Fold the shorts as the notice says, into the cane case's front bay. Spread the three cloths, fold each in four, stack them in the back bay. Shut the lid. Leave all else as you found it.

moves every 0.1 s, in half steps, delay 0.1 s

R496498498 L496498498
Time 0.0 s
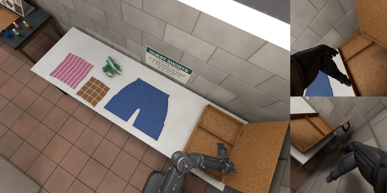C570 R698794155500600500545500589081t513490603i518589604m503590605r489590602l476588586e660694094 L641797253500600500455500411081t513510603i518411604m503410605r489410602l476412586e557733239

L485498504
L464496513
L438496525
L418494535
L404494539e411490521
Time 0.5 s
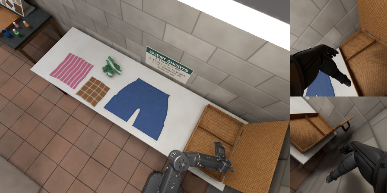C570 R699794155499600500545500589081t513490603i518589604m503590605r489590602l476588586e660694094 L635796256500600500455500411081t513510603i518411604m503410605r489410602l476412586e552732241

L397494540e407490516
L396496538500500500500e403492512
L397494536e403496507
L397494536e401498502
L397494536e401502497
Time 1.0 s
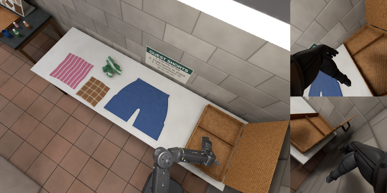C570 R698794155499600500545500589081t513490603i518589604m503590605r489590602l476588586e660694094 L614795265500600500455500411081t513510603i518411604m503410605r489410602l476412586e531731245

L397494536e403504492
L397494536e403508488
L398492534e406508482
L397494531e406512478
L396494529e409514472
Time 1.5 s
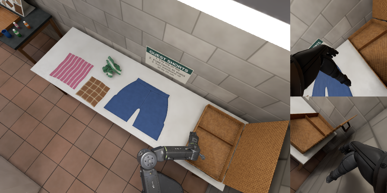C570 R698793155499600500545500589081t513490603i518589604m503590605r489590602l476588586e660694094 L592794273500600500455500411081t513510603i518411604m503410605r489410602l476412586e509732243

L396492529e409518468
L395494526e411518463
L396492524
L395494522
L394492519
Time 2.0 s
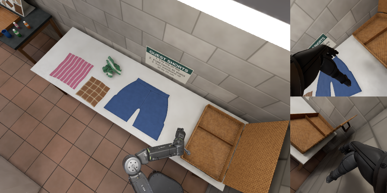C570 R698793155499600500545500589081t513490603i518589604m503590605r489590602l476588586e660694094 L570793279500600500455500411081t513510603i518411604m503410605r489410602l476412586e489735236

L393494518
L393492518
L392492515
L393492514
L392492511
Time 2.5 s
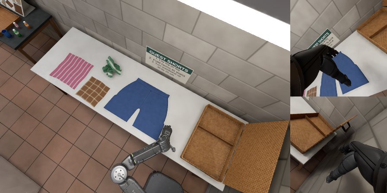C570 R698793155500600500545500589081t513490603i518589604m503590605r489590602l476588586e660694094 L547791284500600500455500411081t513510603i518411604m503410605r489410602l476412586e472744225

L393492509
L393492509
L394492507
L403494505
L422494504
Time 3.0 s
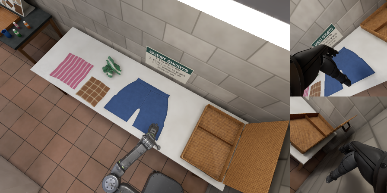C570 R698793155500600500545500589081t513490603i518589604m503590605r489590602l476588586e660694094 L523790286500600500455500411081t513510603i518411604m503410605r489410602l476412586e462753212

L450496502
hold
L492498498
hold
hold
hold
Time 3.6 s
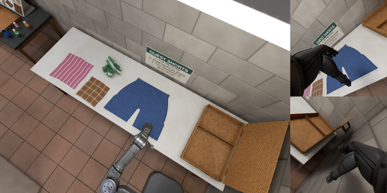C570 R698793155500600500545500589081t513490603i518589604m503590605r489590602l476588586e660694094 L515789287500600500455500411081t513510603i518411604m503410605r489410602l476412586e459756208

hold
hold
L500496496
hold
hold
L500498496
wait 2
B500501500
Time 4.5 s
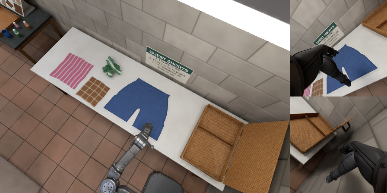C570 R698793155500600500545500589081t513490603i518589604m503590605r489590602l476588586e660694094 L515789287500600500455500411081t513510603i518411604m503410605r489410602l476412586e459756207

B498508500
B495521500
B492535500
B490546500
B489552500
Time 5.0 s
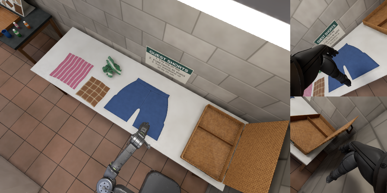C570 R690794157499600500545500589081t513490603i518589604m503590605r489590602l476588586e652694096 L507788289499600500455500411081t513510603i518411604m503410605r489410602l476412586e451756209

B488555500
B489552500
B490545500
B493534500
B495521500
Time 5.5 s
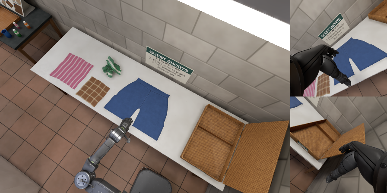C570 R661793165500600500545500589081t513490603i518589604m503590605r489590602l476588586e626694103 L477790296500600500455500411081t513510603i518411604m503410605r489410602l476412586e425756216

B499509500
B502504501
B506507501
B509514502
B513520503
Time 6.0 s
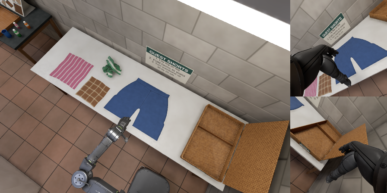C570 R658794167499600500545500589081t513490603i518589604m503590605r489590602l476588586e620694106 L475788298500600500455500411081t513510603i518411604m503410605r489410602l476412586e418756219

B516526505
B520531505
B523536506
B526540506
B528544507
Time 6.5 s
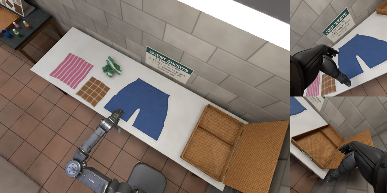C570 R647793186500600500543500590081t513490603i518589604m503590605r489590602l476588586e612694122 L461789314500600500457500410081t513510603i518411604m503410605r489410602l476412586e409756232

B531548507
B533552508
B535555509
L495502502 B537558510
B538560510
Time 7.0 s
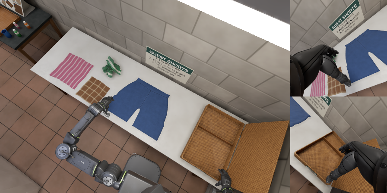C570 R630793216500600500541500591081t513490603i518589604m503590605r489590602l476588586e596694151 L440789339500600500459500409081t513510603i518411604m503410605r489410602l476412586e390756255

B539561509
B540562510
B541564510
B541564510
B541563510
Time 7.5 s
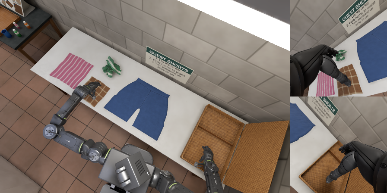C570 R607794254499600500537500593081t513490603i518589604m503590605r489590602l476588586e576694187 L413789369500600500463500407081t513510603i518411604m503410605r489410602l476412586e366756283

B540562510
B539562510
B538560509
B536557509
B535554509
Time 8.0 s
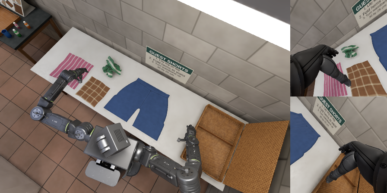C570 R582793290500600500534500594081t513490603i518589604m503590605r489590602l476588586e554694221 L385789398500600500466500406081t513510603i518411604m503410605r489410602l476412586e341756310

B533552509
B531548508
B528544507
B525539506
B522535505
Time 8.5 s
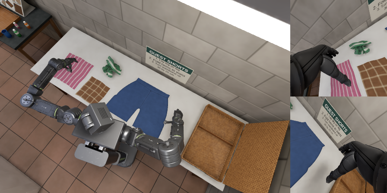C570 R562793318500600500531500595081t513490603i518589604m503590605r489590602l476588586e536694249 L361789420500600500469500405081t513510603i518411604m503410605r489410602l476412586e320756331

B519529504
B516524504
B513519503
B509514502
B505508501
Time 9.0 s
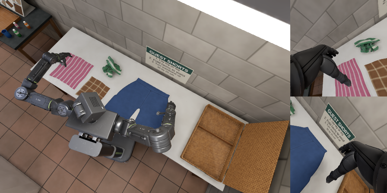C570 R552793332500600500530500595081t513490603i518589604m503590605r489590602l476588586e525694264 L349789432500600500470500405081t513510603i518411604m503410605r489410602l476412586e308756343

hold
hold
hold
hold
hold
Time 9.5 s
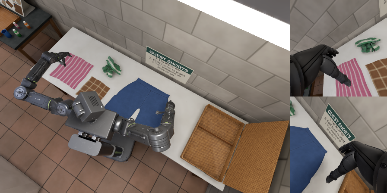C570 R551793332500600500530500596081t513490603i518589604m503590605r489590602l476588586e523694266 L349789432500600500470500405081t513510603i518411604m503410605r489410602l476412586e306756345

hold
hold
hold
hold
hold
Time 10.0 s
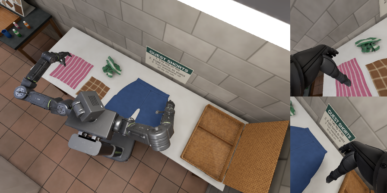C570 R551793333500600500530500596081t513490603i518589604m503590605r489590602l476588586e524694267 L348789432500600500470500405081t513510603i518411604m503410605r489410602l476412586e307756345

hold
hold
hold
R499502497 L499502497
R499512497e500512500 L499510497e500512500
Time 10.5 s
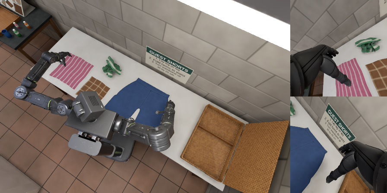C570 R551793333500600500530500596081t513490603i518589604m503590605r489590602l476588586e524694267 L349789432500600500470500405081t513510603i518411604m503410605r489410602l476412586e307756345

R500524496e500526500 L500524496e500526500
R502538496e500540500 L502538496e500540500
R501550498e503550499 L501550498e500548500
R501562498e510560498 L501560498e500552500
R499560497e507558499 L499558497e500554500
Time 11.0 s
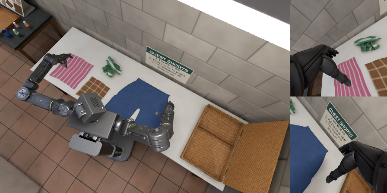C570 R551801333500600500530500596081t513490603i518589604m503590605r489590602l476588586e524700266 L349797432500600500470500405081t513510603i518411604m503410605r489410602l476412586e307762345

R499554497e503554499 L499554497e500552500
R499550497e500550500 L499548497e500552500
R499550497e500552500 L499550497e500550500
R499552497e500552500 L500550496e500550500
R501552498e500554500 L502552496e500552500
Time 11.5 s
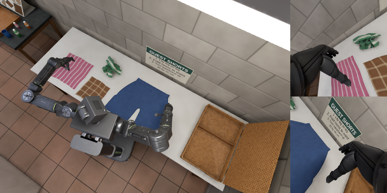C570 R551813333500600500530500596081t513490603i518589604m503590605r489590602l476588586e525712266 L348809432500600500470500405081t513510603i518411604m503410605r489410602l476412586e306773345

R501554498e500554500 L501552498e500554500
R501552498e500554500 L501552498e500556500
R499552497e500552500 L499550497e500554500
R499550497e500550500 L499548497e500552500
R500548496e500550500 L499548497e500550500
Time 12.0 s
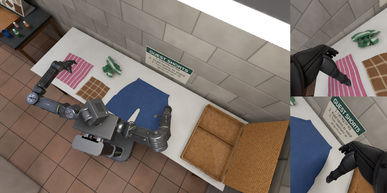C570 R551825333500600500530500596081t513490603i518589604m503590605r489590602l476588586e525724266 L349820432500600500470500405081t513510603i518411604m503410605r489410602l476412586e306785345

R500546496e497548501 L499546497e500548500
R501548498e497548501 L501548498e500548500
R501550498e499552502 L501550498e500552500
R501550498e499552502 L501550498e500552500
R499544497e493546501 L499542497e500552500
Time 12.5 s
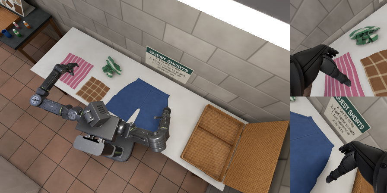C570 R551836333500600500530500596081t513490603i518589604m503590605r489590602l476588586e525735266 L349831432500600500470500405081t513510603i518411604m503410605r489410602l476412586e306795345

R499532497e487536503 L500532496e500544500
R499518497e490522502 Le500530500
hold
hold
L501500498
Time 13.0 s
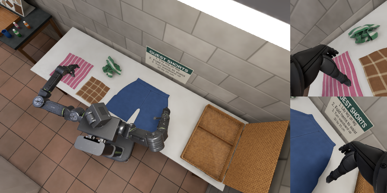C570 R551841333500600500530500596081t513490603i518589604m503590605r489590602l476588586e523742267 L349837432500600500470500405081t513510603i518411604m503410605r489410602l476412586e307804345

hold
hold
hold
R503500499
R507502504504500497500
R519504512507500495500
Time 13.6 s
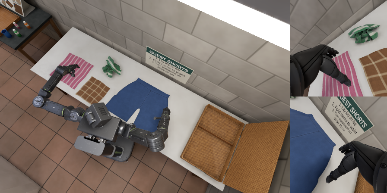C570 R551841333500600500530500596081t513490603i518589604m503590605r489590602l476588586e524742267 L349837432500600500470500405081t513510603i518411604m503410605r489410602l476412586e307804345

R532506521513500493500
R547508530516500490500
R561512539518502487500
R569518546519504485500e564582474
R575526555520506483500e572604476
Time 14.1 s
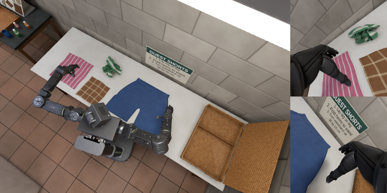C570 R560843339507599510530489595081t513490603i518589604m503590605r489590602l476588586e531749263 L349837432500600500470500405081t513510603i518411604m503410605r489410602l476412586e307804345

R576538563517506484500e577624480
R572550571514506485500e578640496
R563562580509506487500e574654512
R548574593e567666531
R527584607498500495500e558672558
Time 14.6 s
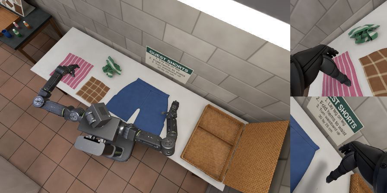C570 R576852355518596520532476592081t513490603i518589604m503590605r489590602l476588586e547775261 L349837432500600500470500405081t513510603i518411604m503410605r489410602l476412586e307804345

R497590622491492500500
R465590637486484502500
R431586647481476506500e511650631
R398574655478466509500
R365558658478452509500
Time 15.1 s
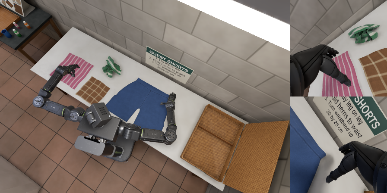C570 R572872382514598512523485596081t513490603i518589604m503590605r489590602l476588586e556810279 L349837432500600500470500405081t513510603i518411604m503410605r489410602l476412586e307804345

R339542657478438509500
R320524650481424506500
R315504638487414500500e434534668
R319484622493410496500e430506655
R330468603499410493500e428488641
